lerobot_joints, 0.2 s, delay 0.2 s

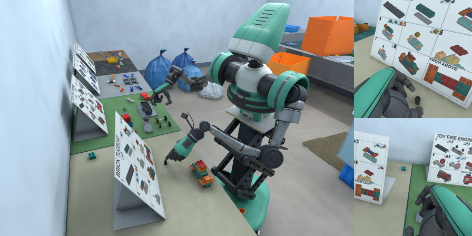R joints 3 51 18 138 51 -83 64, 446 -273 184, 19 45 -87, 91 -42 -2, 30, tips 16 15 107, 16 78 108, 6 44 74, -10 40 66, -21 39 59. L joints 31 14 -44 108 -5 -75 93, 546 -22 58, 32 -53 -79, -86 -51 0, 21, tips 15 -22 125, 15 -72 125, 6 -43 74, -10 -40 66, -22 -39 60. Torso joints 232. Base. Camera 955 679 754, -46 -72 -51, -84 54 0
{"right_j1.pos": 3.0, "right_j2.pos": 51.2, "right_j3.pos": 18.1, "right_j4.pos": 137.9, "right_j5.pos": 51.3, "right_j6.pos": -83.0, "right_j7.pos": 63.8, "right_grip.pos": 31, "right_thumb_x.pos": 15.6, "right_thumb_y.pos": 15.5, "right_thumb_z.pos": 107.3, "right_index_x.pos": 15.9, "right_index_y.pos": 77.7, "right_index_z.pos": 107.9, "right_middle_x.pos": 6.3, "right_middle_y.pos": 43.5, "right_middle_z.pos": 73.9, "right_ring_x.pos": -9.8, "right_ring_y.pos": 39.8, "right_ring_z.pos": 66.0, "right_little_x.pos": -21.1, "right_little_y.pos": 38.6, "right_little_z.pos": 59.4, "left_j1.pos": 31.2, "left_j2.pos": 13.8, "left_j3.pos": -43.6, "left_j4.pos": 108.4, "left_j5.pos": -4.9, "left_j6.pos": -74.7, "left_j7.pos": 92.5, "left_grip.pos": 21, "left_thumb_x.pos": 14.6, "left_thumb_y.pos": -22.1, "left_thumb_z.pos": 124.6, "left_index_x.pos": 14.9, "left_index_y.pos": -71.9, "left_index_z.pos": 125.4, "left_middle_x.pos": 6.2, "left_middle_y.pos": -43.5, "left_middle_z.pos": 74.2, "left_ring_x.pos": -10.1, "left_ring_y.pos": -40.0, "left_ring_z.pos": 66.0, "left_little_x.pos": -21.7, "left_little_y.pos": -39.3, "left_little_z.pos": 59.5, "t1.pos": 231.7, "forward.pos": 0.0, "left.pos": 0.0, "turn_left.pos": 0.0}

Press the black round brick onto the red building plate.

{"right_j1.pos": -8.9, "right_j2.pos": 46.2, "right_j3.pos": 29.5, "right_j4.pos": 135.8, "right_j5.pos": 48.6, "right_j6.pos": -81.3, "right_j7.pos": 56.0, "right_grip.pos": 32, "right_thumb_x.pos": 15.6, "right_thumb_y.pos": 15.0, "right_thumb_z.pos": 107.3, "right_index_x.pos": 16.2, "right_index_y.pos": 77.9, "right_index_z.pos": 107.9, "right_middle_x.pos": 6.3, "right_middle_y.pos": 43.6, "right_middle_z.pos": 73.9, "right_ring_x.pos": -9.9, "right_ring_y.pos": 39.8, "right_ring_z.pos": 66.0, "right_little_x.pos": -20.9, "right_little_y.pos": 38.6, "right_little_z.pos": 59.3, "left_j1.pos": 31.1, "left_j2.pos": 13.8, "left_j3.pos": -43.6, "left_j4.pos": 108.2, "left_j5.pos": -5.1, "left_j6.pos": -74.4, "left_j7.pos": 92.6, "left_grip.pos": 21, "left_thumb_x.pos": 14.4, "left_thumb_y.pos": -22.1, "left_thumb_z.pos": 124.7, "left_index_x.pos": 14.6, "left_index_y.pos": -72.1, "left_index_z.pos": 125.4, "left_middle_x.pos": 6.2, "left_middle_y.pos": -43.5, "left_middle_z.pos": 74.1, "left_ring_x.pos": -10.2, "left_ring_y.pos": -40.0, "left_ring_z.pos": 66.1, "left_little_x.pos": -21.5, "left_little_y.pos": -39.3, "left_little_z.pos": 59.7, "t1.pos": 231.6, "forward.pos": 0.2, "left.pos": 0.1, "turn_left.pos": 0.0}
